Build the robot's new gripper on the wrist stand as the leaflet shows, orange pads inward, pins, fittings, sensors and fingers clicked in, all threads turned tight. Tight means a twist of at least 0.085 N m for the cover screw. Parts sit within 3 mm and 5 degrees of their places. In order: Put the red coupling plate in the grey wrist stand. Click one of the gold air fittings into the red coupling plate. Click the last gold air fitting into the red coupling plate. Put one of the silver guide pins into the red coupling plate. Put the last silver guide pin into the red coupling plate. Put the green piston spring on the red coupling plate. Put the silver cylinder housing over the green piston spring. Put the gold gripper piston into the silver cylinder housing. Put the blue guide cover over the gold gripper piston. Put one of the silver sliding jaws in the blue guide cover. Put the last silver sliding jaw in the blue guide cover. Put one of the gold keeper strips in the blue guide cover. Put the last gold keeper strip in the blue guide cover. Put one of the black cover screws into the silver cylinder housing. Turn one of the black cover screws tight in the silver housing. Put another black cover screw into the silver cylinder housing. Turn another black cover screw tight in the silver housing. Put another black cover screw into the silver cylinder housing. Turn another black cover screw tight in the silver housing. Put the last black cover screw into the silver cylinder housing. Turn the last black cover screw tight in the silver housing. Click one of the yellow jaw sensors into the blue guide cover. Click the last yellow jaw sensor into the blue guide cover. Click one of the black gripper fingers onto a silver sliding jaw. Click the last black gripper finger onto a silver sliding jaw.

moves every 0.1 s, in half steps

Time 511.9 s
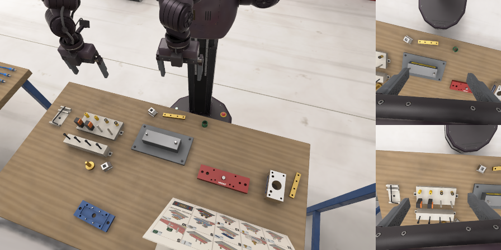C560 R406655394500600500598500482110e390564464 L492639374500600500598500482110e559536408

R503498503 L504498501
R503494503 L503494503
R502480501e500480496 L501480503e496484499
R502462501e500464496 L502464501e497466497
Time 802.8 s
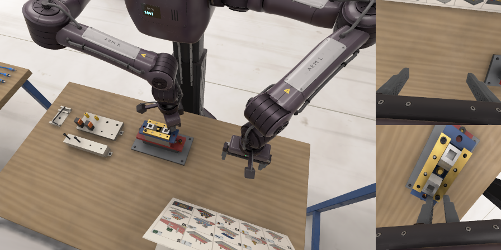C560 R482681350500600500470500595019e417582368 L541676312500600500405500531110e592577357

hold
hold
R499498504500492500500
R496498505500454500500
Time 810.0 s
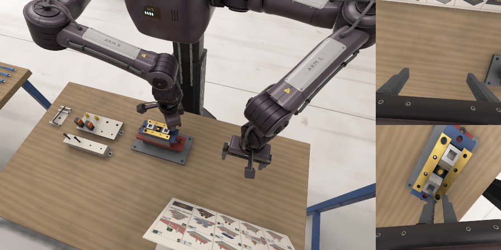C560 R482681350500600500469500595014e417583368 L541676312500600500405500531110e592577357

R498498506500454500500
R497500507500414500500e511468500
R495500507500396500500
R495498507501394498500
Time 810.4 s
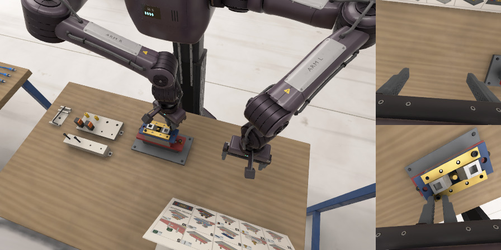C560 R482681351499600500424499565014e419577368 L541676312500600500405500531110e592578357

R493498506501394498500
R492498503500400500486
R494498504500438500500
hold
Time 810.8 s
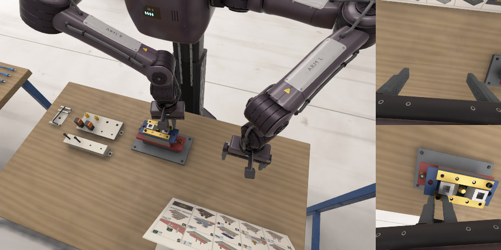C560 R481681352500600500400500502014e420572369 L541676312500600500405500531110e592577357

hold
hold
hold
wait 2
R501498503498546499500e499514497
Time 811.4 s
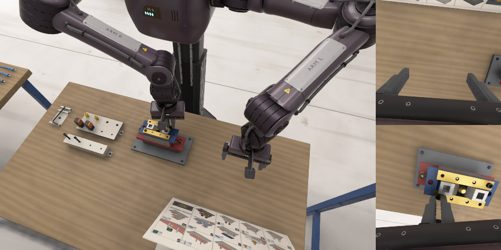C560 R481681352500600500400500503008e420572369 L541676312500600500405500531110e592577357

R504498501498584499500
R502498501500560500500
hold
R497498501500504500500
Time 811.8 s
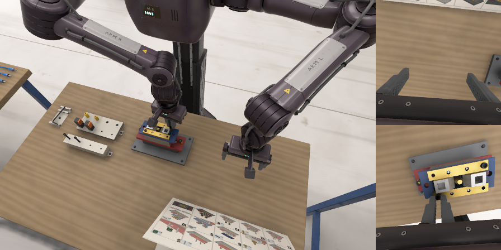C560 R481681352500600500409500542008e419575369 L541676312500600500405500531110e592577357

hold
R497498501498508499500
R500500500498546499500
R501500498500580500500e501522498
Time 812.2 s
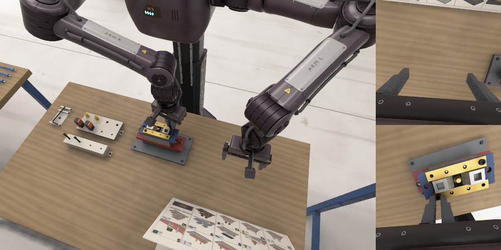C560 R482681351500600500417500555009e418577369 L541676312500600500405500531110e592577357

R500500500500558500500
R499500504500520500500
hold
hold
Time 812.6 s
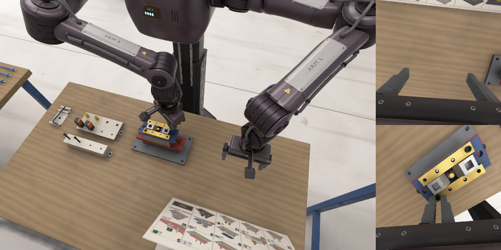C560 R482681351500600500434500575009e418578369 L541676312500600500405500531110e592577357

R501500503500546500500
R502500501500584500500
R500500500500560500500
R497500501500522500500
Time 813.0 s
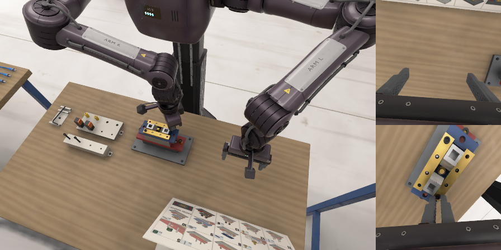C560 R482681350500600500468500595009e417583368 L541676312500600500405500531110e592578357

hold
hold
R499500504500500500510
R499500504500500500506
hold
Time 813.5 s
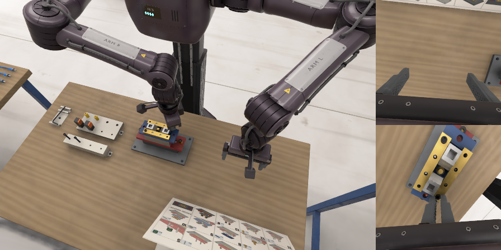C560 R482681350500600500470500595008e417583368 L541676312500600500405500531110e592577357

hold
R499498504500492500500
R498498506500454500500
R497498507500414500500
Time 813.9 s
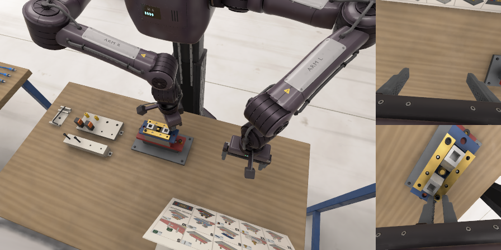C560 R482681351500600500456500590014e417582368 L541676312500600500405500531110e592578357

R495498507500396500500e513462501
R495498507500392500500
R494498504500392500500
R492498503500402500486
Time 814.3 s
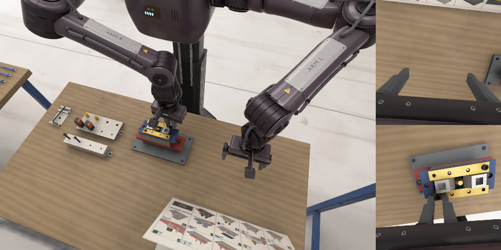C560 R481681351500600500404499529014e420574369 L541676312500600500405500531110e592577357

R494498504500440500500
hold
hold
R499498502499500497500
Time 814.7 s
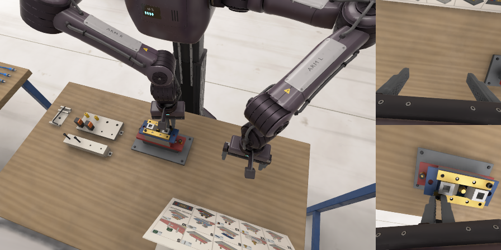C560 R481681352499600500400499503009e421571369 L541676312500600500405500531110e592577357

hold
R499498502500500500500
hold
hold
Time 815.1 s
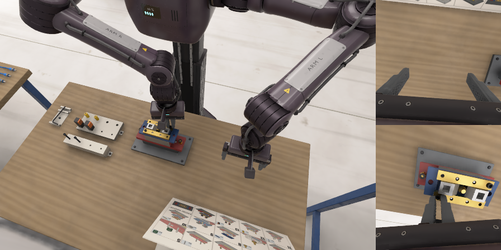C560 R481681352500600500400500503009e420572369 L541676312500600500405500531110e592577357

hold
R501498503500546500500
R504498501498584499500e493524497
R502498501498560499500
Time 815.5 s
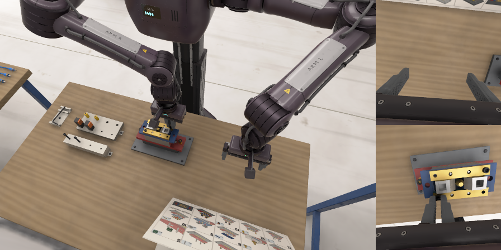C560 R481681351500600500408500539008e419574369 L541676312500600500405500531110e592577357

R499498504500520500500
R499498504
hold
R499498504500508500500
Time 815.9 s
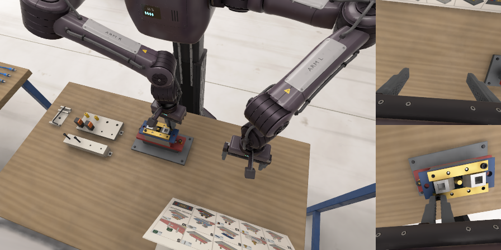C560 R481681351500600500410500543008e419575369 L541676312500600500405500531110e592577357

R501498503500546500500
R502498501500580500500
R502500501500558500500
R499500502500520500500
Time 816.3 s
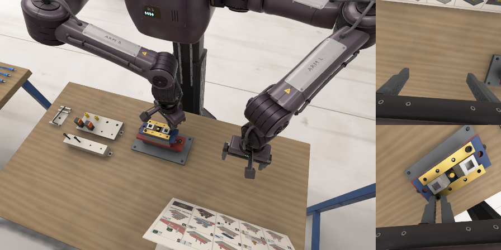C560 R482681351500600500434500575009e418579368 L541676312500600500405500531110e592577357

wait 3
R499500504500500500510
R499500504500500500506
hold
hold
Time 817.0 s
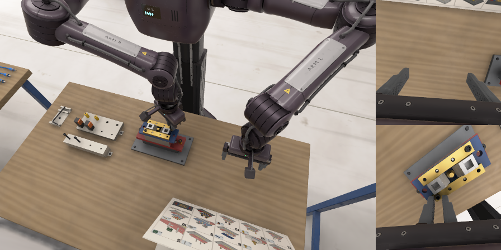C560 R482681351500600500434499575019e418579368 L541676312500600500405500531110e592577357

hold
hold
hold
hold
R495484502
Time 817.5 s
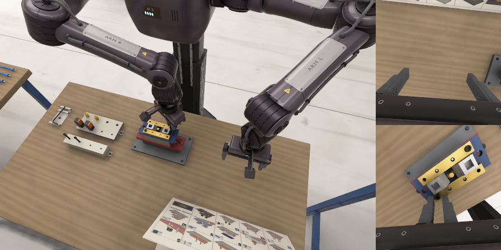C560 R482681351500600500434499575015e418579368 L541676312500600500405500531110e592577357

R488472502498498499500
R463474501498490499500
R437480501500480500504
R415484499500474500500e437470523
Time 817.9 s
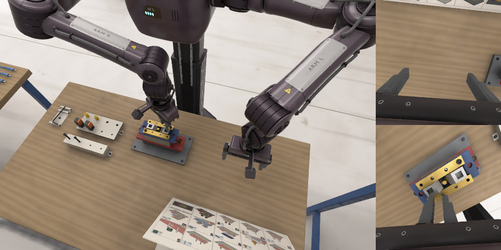C560 R474676351500600500428500569015e410575371 L541676312500600500405500531110e592577357

R401490500500470500507e428472530
R397494498500470500500e426476535
R397496498502470501510e433478538
R399498499502468501500e439482541
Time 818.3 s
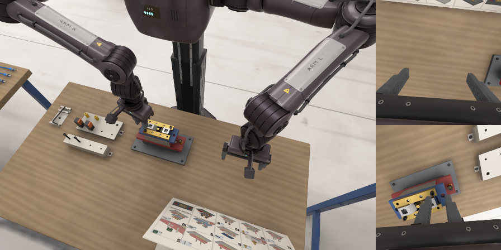C560 R452675349500600500414500551025e394569378 L541676312500600500405500531110e592577357

R399502499500468500500e440484543
R397504498500470500500
R397506498500470500500
R397506498500468500500
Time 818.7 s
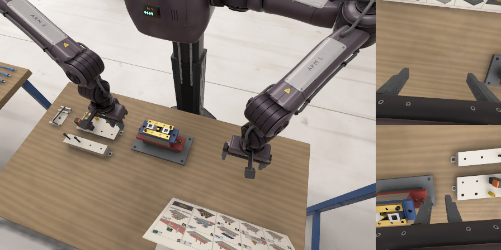C560 R429676348500600500404500529025e381566389 L541676312500600500405500531110e592577357

R399508499500468500500e452512546
R397512498500470500500e452528546
R397516498500470500500e457532543
R399520499499468502500e462534541
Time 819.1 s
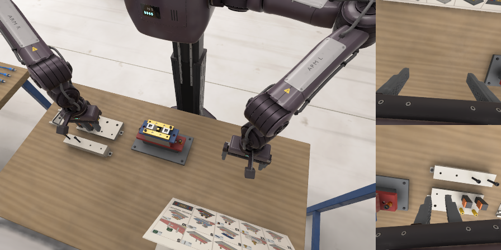C560 R407679347501600500400501505025e370570400 L541676312500600500405500531110e593577357

R402524498499470502500e468536537
R410530499500472500500e480536524
R420538501500474500500e488526515
R446538500500482500500e494528504
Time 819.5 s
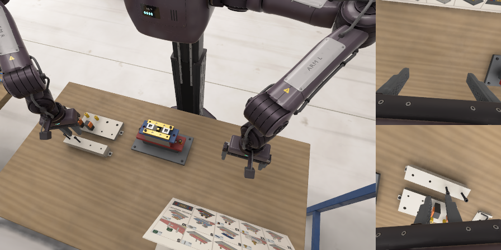C560 R387686346500600500401500484025e364577406 L541675312500600500405500531110e593577357

R472532500499492502500e496532500
R488518502
R499504502
R502498501
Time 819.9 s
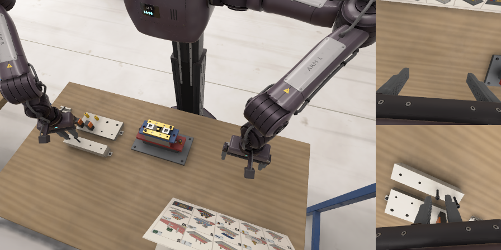C560 R383690346500600500402500480025e364582407 L541676312500600500405500531110e592577357

hold
hold
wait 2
R502500501
hold
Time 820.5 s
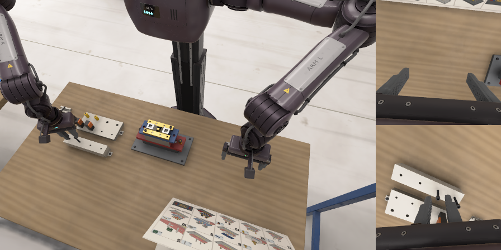C560 R383690346500600500402500480025e364582407 L541676312500600500405500531110e592577357

hold
hold
R501512503
R502524501
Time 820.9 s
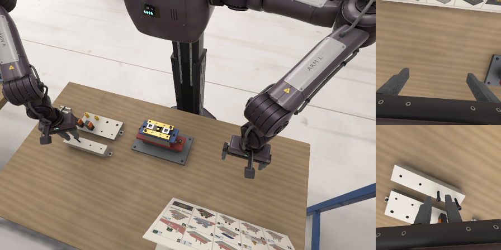C560 R383693346500600500402500480025e364582406 L541675312500600500405500531110e592577357

R500526500
R499522502
hold
R501502503
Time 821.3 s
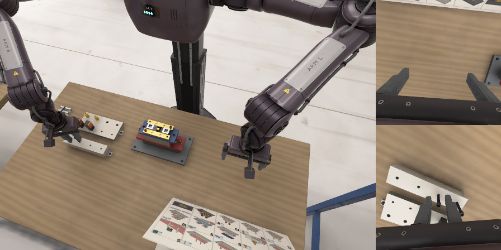C560 R383696346500600500402500480025e365585405 L541676312500600500405500531110e592577357

hold
R499498502498500499475
hold
hold
hold
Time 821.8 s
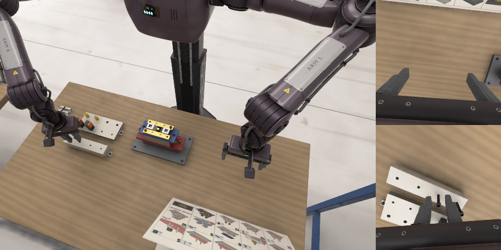C560 R383696346500600500402500480021e365585405 L541675312500600500405500531110e592577357

hold
hold
hold
hold
R501482503
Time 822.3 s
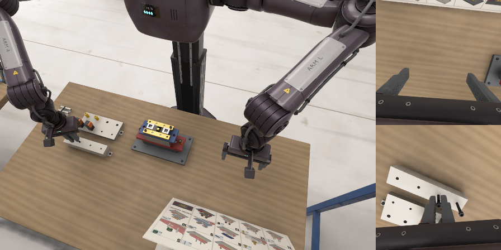C560 R383696345500600500402500480009e365585405 L541676312500600500405500531110e592577357

R501462503
R499450504
R500448504
R506444502
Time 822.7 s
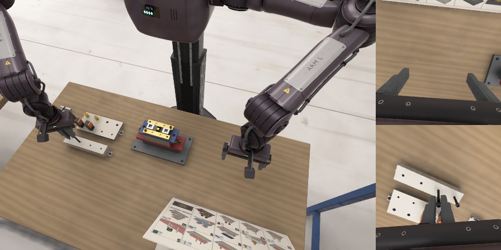C560 R383687346500600499402500480009e363580408 L541676312500600500405500531110e592577357

R514442501
R541440499502498501500
R568442497502496501500e519470473
R586448495
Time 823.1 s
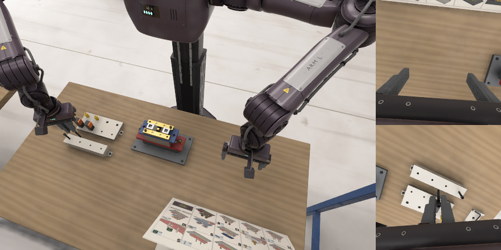C560 R392674345500600500402500479009e364574407 L541676312500600500405500531110e592577357

R595454492500498500500
R599462494501496498500
R599468494501496498500e539482449
R597472493e549468446
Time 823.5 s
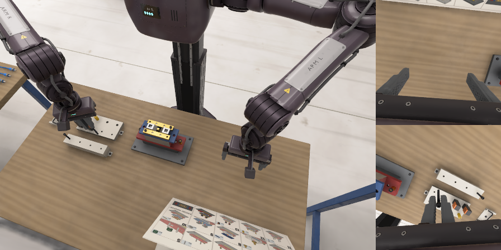C560 R414665343500600500403500476009e371570398 L541676312500600500405500531110e593577357

R599474494500496500500e556470445
R599476494e555482448
R601476495500496500500e558488450
R601478495e570474452
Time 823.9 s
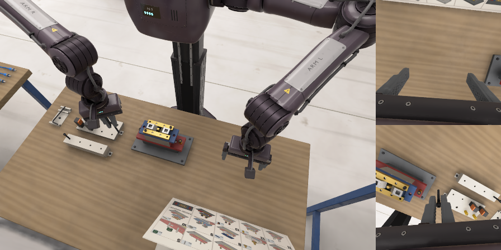C560 R436660341499600500404500474009e384565387 L541676312500600500405500531110e592577357

R599482494498498499500e576478455
R599484494498496499500e574490458
R601488495e576498461
R599490494501496498500
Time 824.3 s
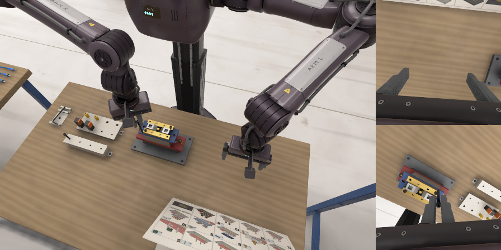C560 R459656339499600500404499472009e401561377 L541676312500600500405500531110e592577357

R595494494
R579504497498498499500
R554512500498498499500
R525516501
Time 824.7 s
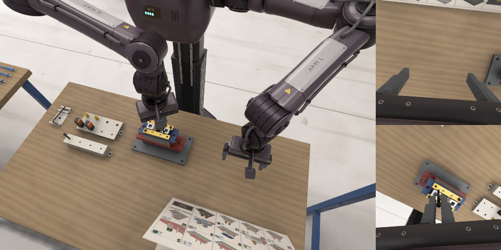C560 R477657338500600500405500470009e415563372 L541676312500600500405500531110e592577357

R506518502
R497512503
R497504503
hold
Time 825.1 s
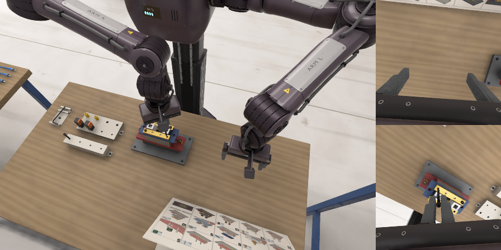C560 R478660338500600500405500470009e416565371 L541675312500600500405500531110e592577357

hold
R501504503
R499512502
R499514504
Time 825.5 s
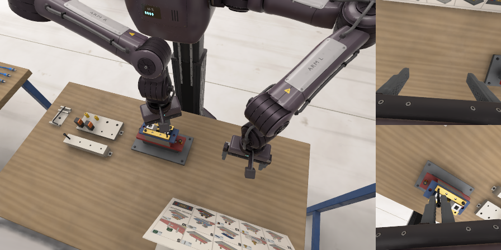C560 R478662338500600500405500470009e417566371 L541676312500600500405500531110e592577357

R499510504
R499508504
R499508504
hold
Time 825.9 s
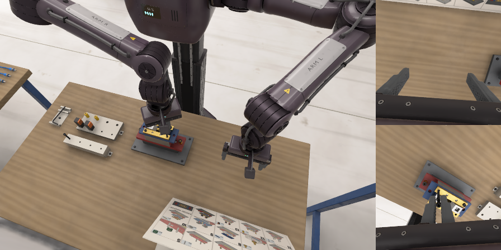C560 R478664338500600500405500470009e417567371 L541676312500600500405500531110e592577357

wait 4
R497498503
hold
hold
hold
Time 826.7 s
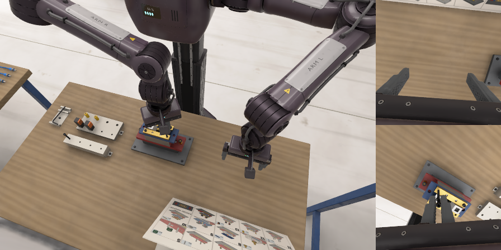C560 R478664338500600500405500470009e417567371 L541676312500600500405500531110e592577357

R499506504
R499516504
R499520504
R499518504
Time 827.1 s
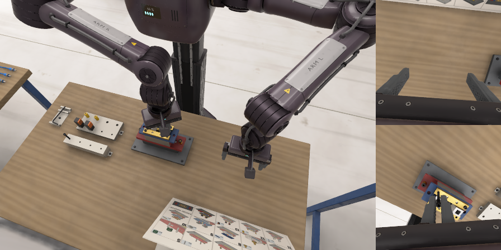C560 R478668338500600500405500470009e417569370 L541676312500600500405500531110e592577357

R499516502
R499512502
R499506504
hold
